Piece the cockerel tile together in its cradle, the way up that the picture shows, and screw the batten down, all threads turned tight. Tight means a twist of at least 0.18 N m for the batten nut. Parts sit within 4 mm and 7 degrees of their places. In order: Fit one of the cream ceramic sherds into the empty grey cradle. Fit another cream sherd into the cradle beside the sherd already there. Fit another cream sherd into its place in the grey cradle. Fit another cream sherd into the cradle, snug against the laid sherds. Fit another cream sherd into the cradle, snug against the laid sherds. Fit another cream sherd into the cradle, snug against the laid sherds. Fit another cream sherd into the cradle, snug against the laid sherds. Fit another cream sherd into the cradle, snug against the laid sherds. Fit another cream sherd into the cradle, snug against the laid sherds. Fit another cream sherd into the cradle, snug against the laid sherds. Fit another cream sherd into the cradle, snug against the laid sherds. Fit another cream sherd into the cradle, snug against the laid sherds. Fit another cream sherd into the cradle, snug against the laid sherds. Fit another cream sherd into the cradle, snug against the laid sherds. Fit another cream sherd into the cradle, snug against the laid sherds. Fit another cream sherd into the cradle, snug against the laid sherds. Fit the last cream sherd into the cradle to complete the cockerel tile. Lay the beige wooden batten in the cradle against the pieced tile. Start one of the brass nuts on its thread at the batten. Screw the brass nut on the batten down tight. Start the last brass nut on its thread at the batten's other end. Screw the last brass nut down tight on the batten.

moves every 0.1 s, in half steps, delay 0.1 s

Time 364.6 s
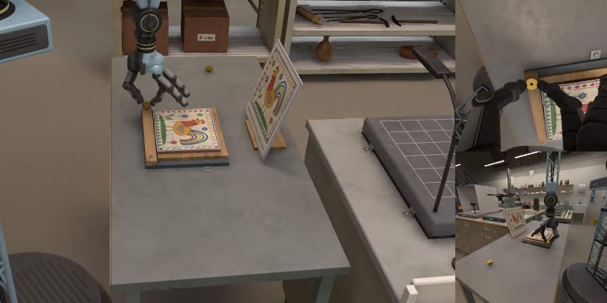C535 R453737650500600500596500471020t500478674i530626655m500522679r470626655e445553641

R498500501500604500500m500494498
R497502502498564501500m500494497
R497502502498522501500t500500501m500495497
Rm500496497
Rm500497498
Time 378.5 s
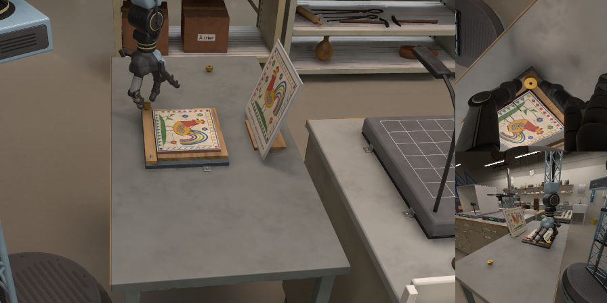C535 R453737650500600500537501593035t500470676i530625657m500528678r470623659e446553642

R500514500501438502500
hold
hold
hold
Rt500502500m500498500r500502498
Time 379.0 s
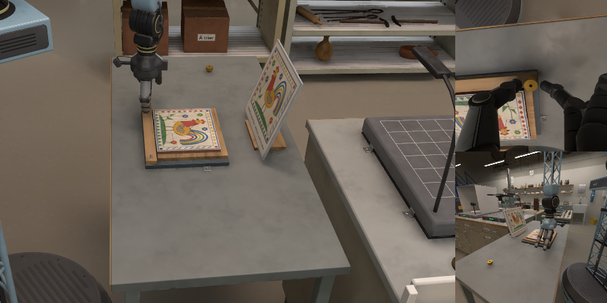C535 R453740650499600500500500600035t500470676i530625657m500528678r470623659e447555641

Rt500505500m500495500
Rm500495500
Rt500505500m500495500
Rt500501500m500495500
Rt500499500m500495500
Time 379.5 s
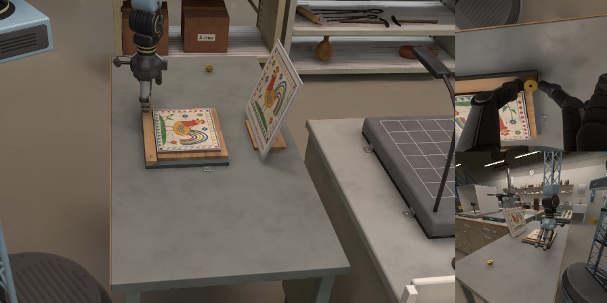C535 R453740650499600500500500600025t500474676i530625657m500523678r470622660e447555641

Rt500505499i500499501m500493498
Rt500516495i500496503m500479491r500499500
Rt500526489i500493506m500466482r500496503
Rt500528487i500493506m500462479r500493505
Ri500492506m500461480r500494504
R500498500t500527488i500492506r500497502
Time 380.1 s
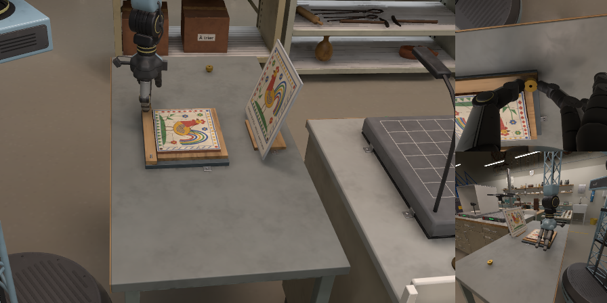C535 R453740650499600500500500600020t500476675i530618663m500520677r470611668e447555641

Ri500492506r500499500
Ri500492505
Ri500492505
hold
Ri500494503r500505497
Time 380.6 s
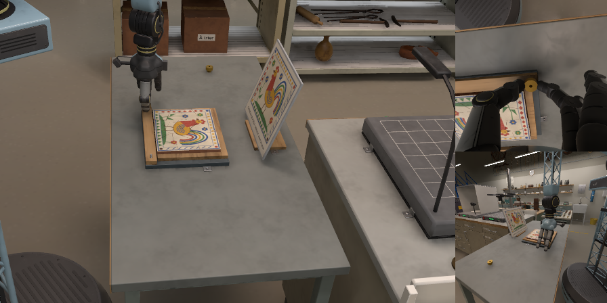C535 R453740649499600500500500600020t500476675i530606671m500520677r470603674e447555641

hold
R500496500i500495502
Ri500495502
Ri500495502m500461479
hold
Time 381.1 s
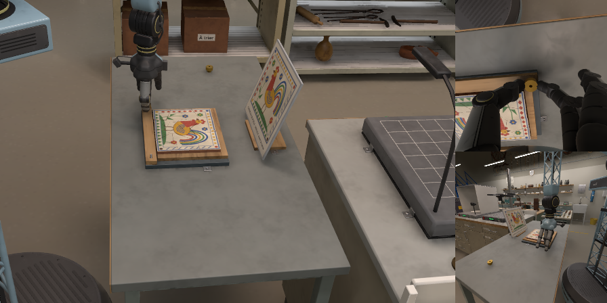C535 R453740649499600500500500600020t500476675i530596675m500520677r470608671e447555641

hold
R500496500499536498500
R500496500499572498500
R500496500500586500500
R500496500500582500500
R500496500500552500500
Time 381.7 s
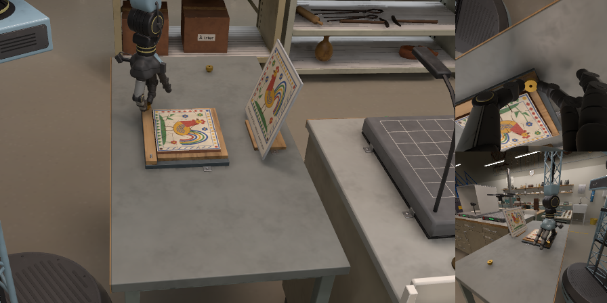C535 R453740649500600500549500587020t500476675i530595676m500520677r470608670e446555642

hold
hold
R500496500500530500500
R500496500500554500500
R500496500500540500500
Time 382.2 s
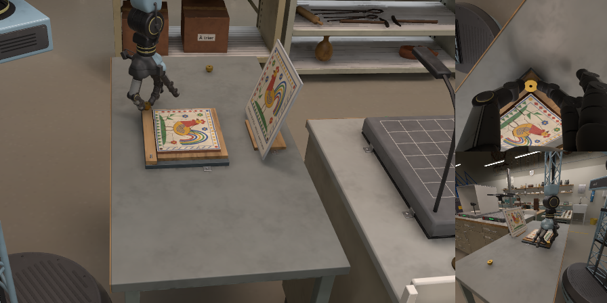C535 R453740649500600500572500569020t500476675i530595676m500520677r470608670e446555642

hold
hold
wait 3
R500494500
hold
hold
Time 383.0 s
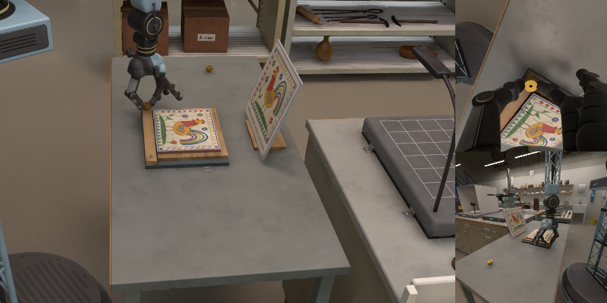C535 R453740650500600500579500561020t500476675i530595676m500520677r470608670e446555642

R500494500498532501500
R500494500498556501500
R501496497500542500500
R503496493
hold
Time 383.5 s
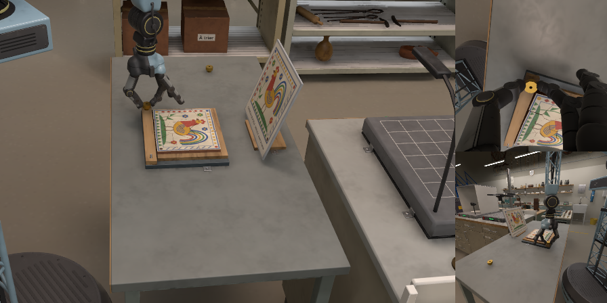C535 R453740650500600500592500538020t500477675i530595676m500520678r470608670e446555642

hold
Rt500520492m500469486
Rt500507498m500489497
Rt500499500m500500501
Rm500500499
Rt500500499m500500499
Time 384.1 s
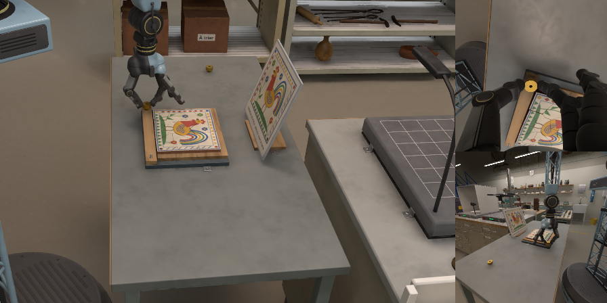C535 R453739650500600500593500538024t500475676i530595676m500522679r470608670e446555641

Rt500500499m500500499
R498500501t500498500m500502500
Rt500493500i500510495m500508500r500506496
Rt500490500i500519489m500510499r500507495
Rt500493500i500520488m500507500
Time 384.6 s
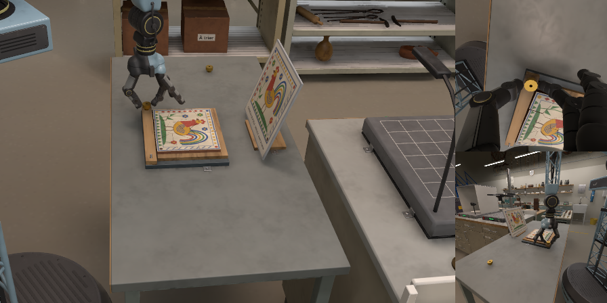C535 R453739650500600500593500538036t500469675i530604671m500529678r470611668e446555642

Rt500497500i500517488m500503500r500506496
Ri500511492r500505496
Ri500508494r500506495
Rr500509493
hold
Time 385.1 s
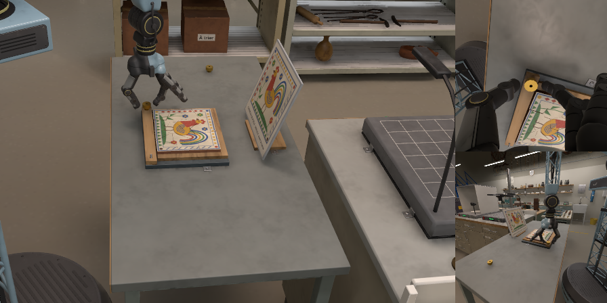C535 R453739650500600500592500538042t500466675i530624658m500532678r470620661e446555642

hold
R502500499
hold
R502502499i500500499
R502504499
Ri500501498
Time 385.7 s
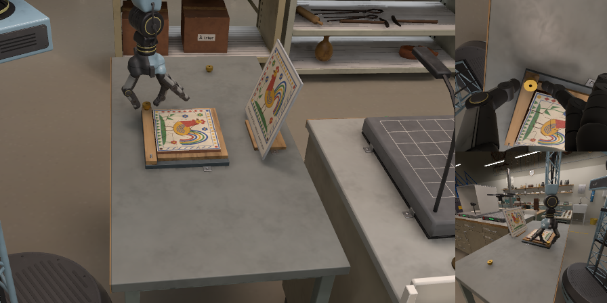C535 R453740649500600500592500538042t500466675i530621660m500532678r470623658e447555642

Ri500503497
Ri500503497
R499498498500496500500i500505496m500499500
R500500500500462500500t500504500m500496500
R500500500500420500500t500505499i500504496m500491498r500500499
R500500500500400500500t500500501i500503497m500500501r500501498
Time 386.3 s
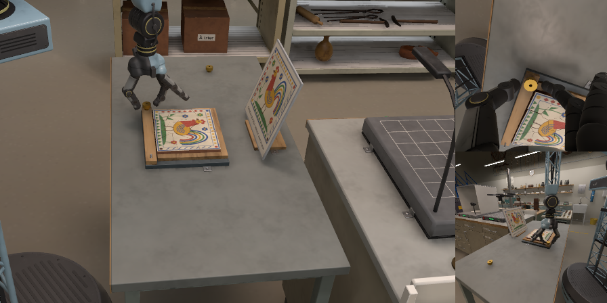C535 R453740649500600500583500556038t500467675i530622659m500529678r470623658e447555642

R500500500500402500500t500501501m500500501
R500502500500438500500t500507498i500502498m500490497r500503498
R500502500500478500500t500501500i500504496m500499500r500505495
Rt500500501i500505496m500502500
Rt500498501m500506502r500503497
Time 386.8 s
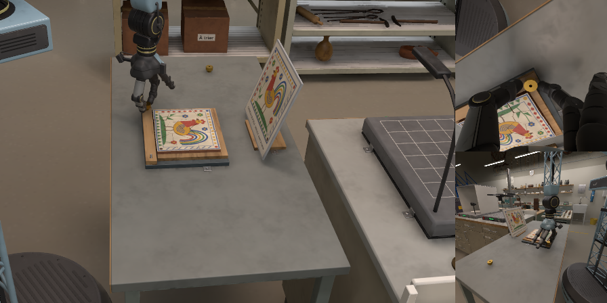C535 R453740650500600500538500592029t500471675i530620661m500524677r470622659e447555642

Rm500503501
hold
hold
R497498499
hold
R500500500
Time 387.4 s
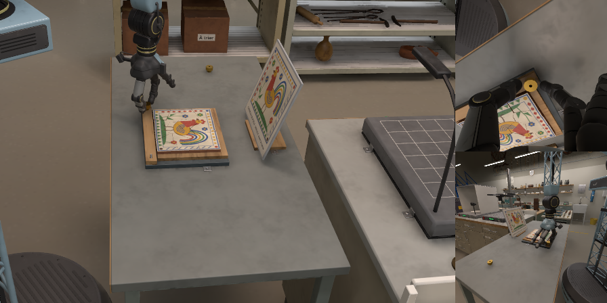C535 R453740649500600500539500592035t500470676i530625657m500528678r470625656e446555642

hold
hold
Rt500503500m500497500
Rt500505500m500495500
Rt500505500m500495500
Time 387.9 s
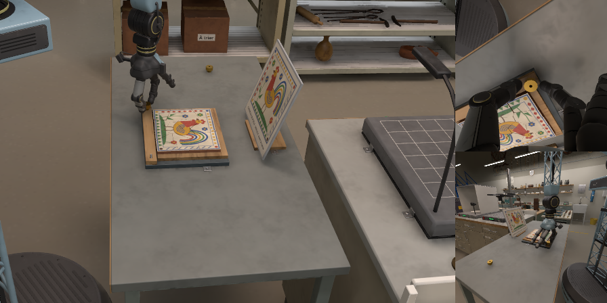C535 R453740650500600500539500592030t500472676i530625657m500526678r470625656e446555642

Rt500505500m500495500
Rt500501500m500495500
Rt500504499i500499501m500495498
Rt500514495i500496503m500479492r500495505
Rt500524490i500493506m500466483r500493506
Rt500528487i500493506m500461479r500493506
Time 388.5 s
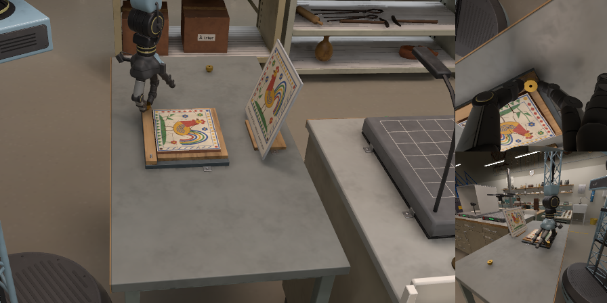C535 R453740650500600500539500592022t500476676i530621660m500521678r470621660e446555642

R500498500t500527488i500492506r500492506
Rt500527488i500492506m500461479r500492506
Ri500492506r500492506
Ri500492505r500492505
Ri500492505r500492505
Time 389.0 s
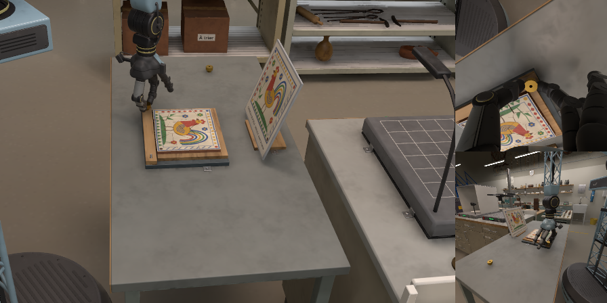C535 R453740649500600500539500592021t500476675i530609669m500520677r470610669e446555642

Ri500493504r500492505
R500496500i500493504r500492504
hold
Ri500495502r500496502
Rr500495502
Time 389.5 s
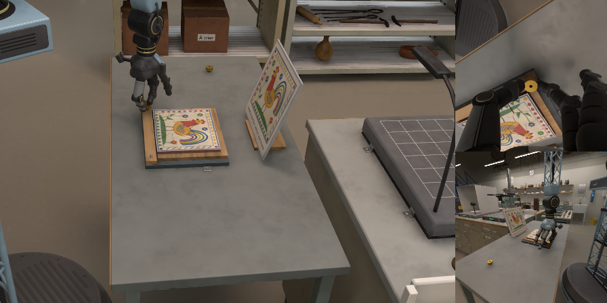C535 R453740649500600500539500592021t500476675i530599675m500520677r470599675e446555642

Ri500497501
R500496500500504500500i500496501
R500496500500526500500
R501496502500550500500
R500496500500540500500
R498496501500516500500
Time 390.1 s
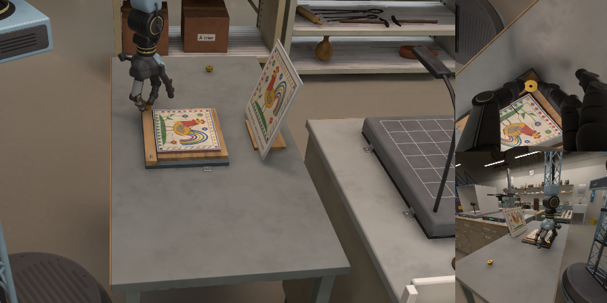C535 R453740649500600500559500581020t500476675i530594676m500520677r470595676e447555642

hold
hold
R498498501500530500500
R498498501500554500500
R500498500498540501500
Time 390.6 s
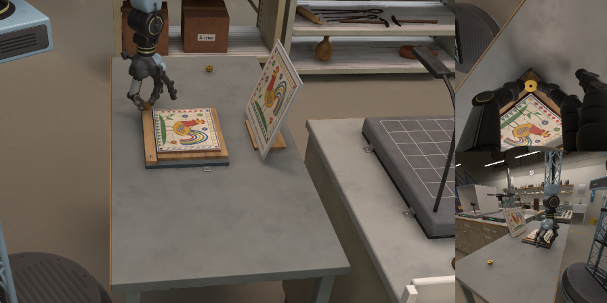C535 R453740650500600500572500569020t500476675i530594676m500520677r470595676e446555642

hold
hold
R502498499500530500500
R502498499500556500500
R502498499500542500500
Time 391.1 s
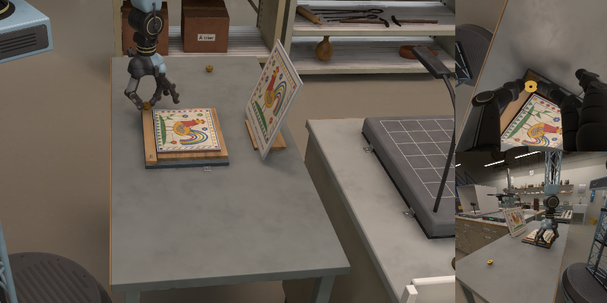C535 R453740650500600500587500549020t500477675i530594676m500520677r470595676e446555642

R503498493
hold
hold
Rt500514495m500480492
Rt500499500m500499500
Rm500501500
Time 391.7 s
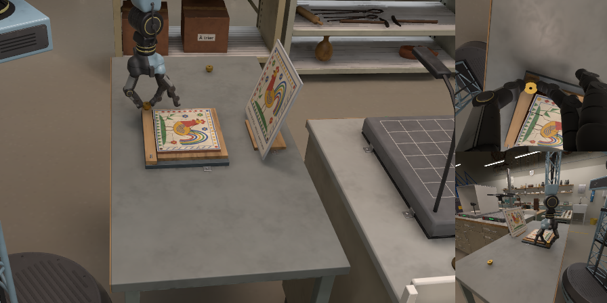C535 R453740651500600500592500539020t500477675i530594676m500520677r470595676e446555642

hold
Rt500500499m500500499
R500500500i500502499r500502499
Rt500496500i500506498m500505500r500505497
Rt500491500i500517491m500510500r500516492
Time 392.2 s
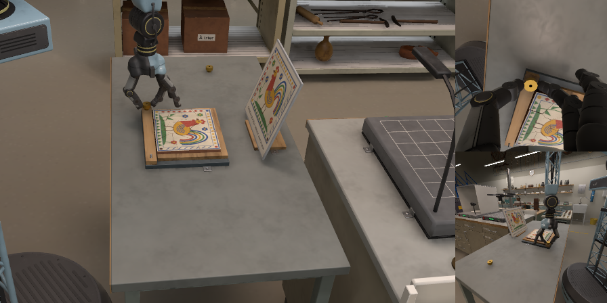C535 R453740650500600500593500538026t500474675i530595675m500523677r470595676e447555642

Rt500491500i500520489r500517490
Rt500495500i500519488m500505500r500516490
Ri500513490r500515489
Ri500509493
Rr500507494
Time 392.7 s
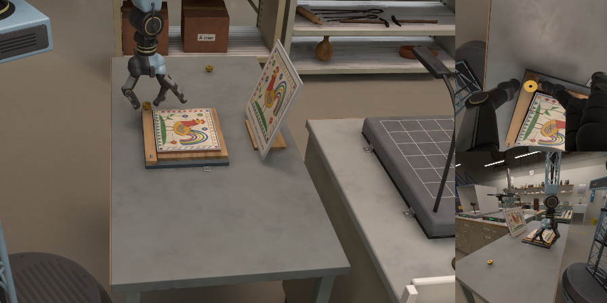C535 R453740650500600500592500538042t500466675i530620661m500532678r470620661e446555642

Ri500503497
Ri500501499r500502498
hold
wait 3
R500502500
hold
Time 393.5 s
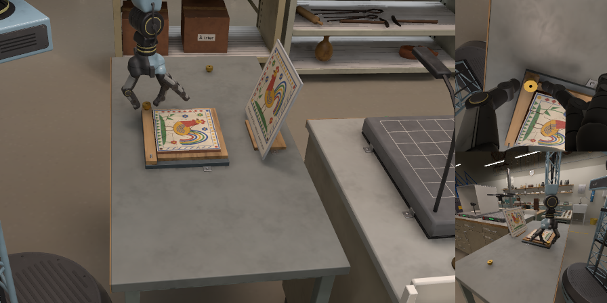C535 R453740650500600500592500538042t500466675i530625657m500532678r470624657e446555642

hold
hold
R499486498
R501472502
R513460520501498497500
R528456544502496496500
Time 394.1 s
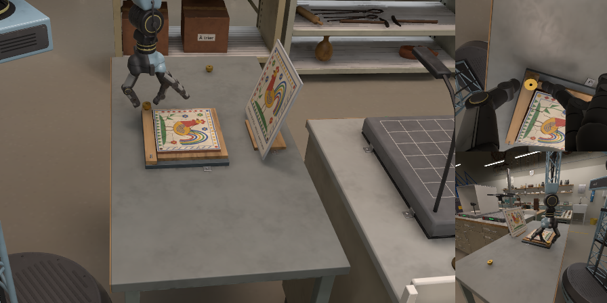C535 R454736650500600500592500538042t500466675i530625657m500532678r470624657e444550641

R544468572501492497500
R559484595501488497500e462506534
R564496604501486497500
R565500605501486497500
R566500603501488497500
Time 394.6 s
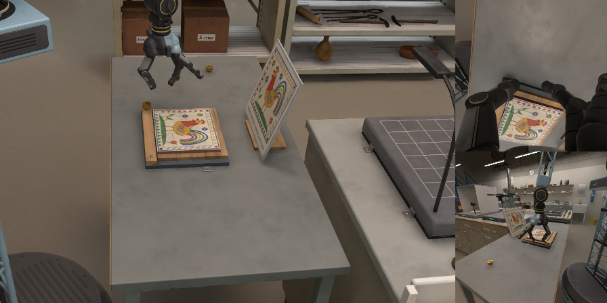C535 R468730673502600501588498547042t500466675i530625657m500532678r470624657e436553649

R564500604503488498500
R562500605503486498500
R564500604502486499500
R564500604501488497500
R564500604502488496500
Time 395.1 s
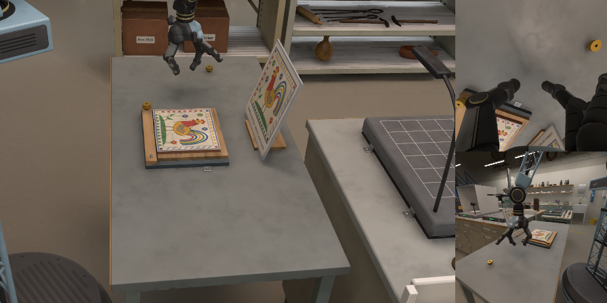C535 R486730702502600502582497558042t500466675i530625657m500532678r470624657e436568655

R561504599503488498500
R560508590503488498500
R553522580503490498500
R544534569503492498500
R531536549503494498500
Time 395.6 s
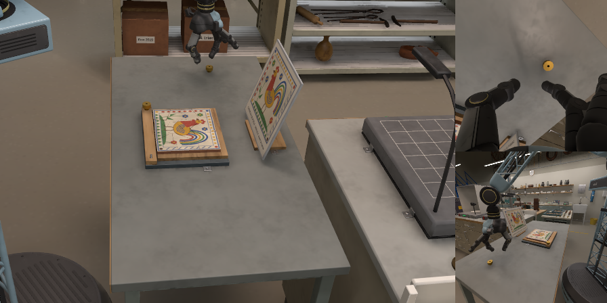C535 R501733726503600502575496566042t500466675i530625657m500532678r470624657e440593659

R518528529
R508514512
R504504502
R502502499
hold
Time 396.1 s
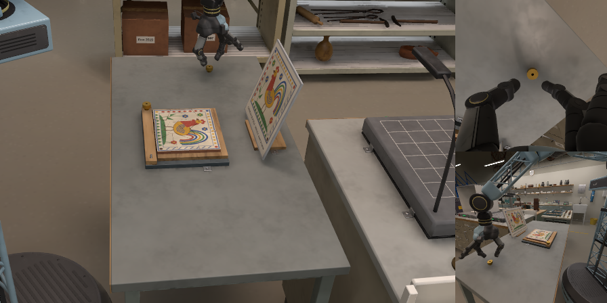C535 R505738732504600504574495567042t500466675i530625657m500532678r470624657e441601659

hold
hold
hold
hold
R497508507
R494516513
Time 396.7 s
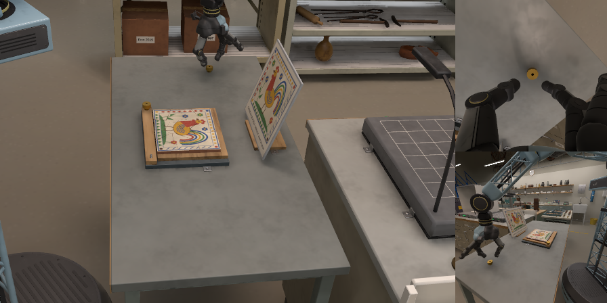C535 R505739733504600504574494567042t500466675i530625657m500532678r470624657e441602659

R494528513
R496534512
R497532507
R499522503
R500512500
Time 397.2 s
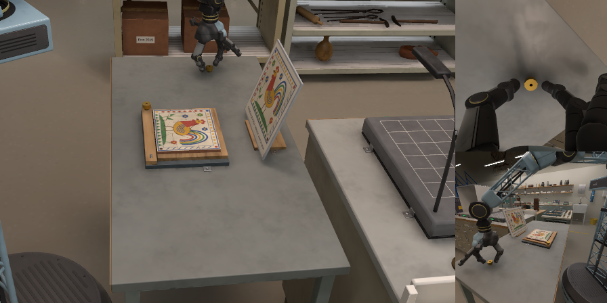C535 R504747735504600504574495567042t500466675i530625657m500532678r470624657e440612659

hold
hold
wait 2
Rt500511501i500502499m500491501r500502498
hold
Rt500510500m500491500
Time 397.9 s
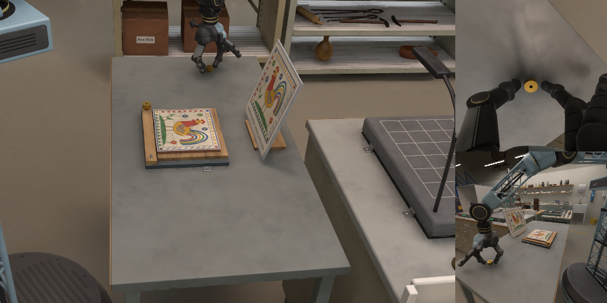C535 R504747735504600504574494567030t500472676i530626655m500526678r470626656e440612659

hold
Ri500501499m500496500
Rt500504499m500494499
Rt500506499i500502498m500491498
Rt500507499m500490498
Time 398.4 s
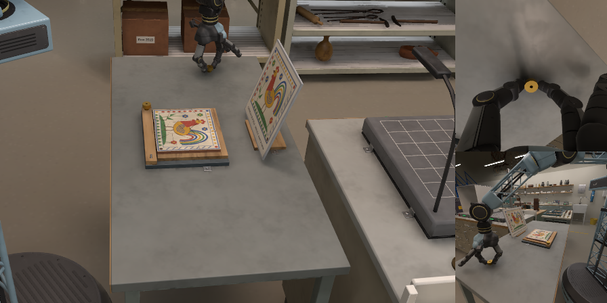C535 R504747735504600504574494567023t500476676i530625656m500522679r470626655e440612659

Rt500508498m500489496
Rt500509498m500487496
Rt500509497m500487495
hold
R500498500
R500486500
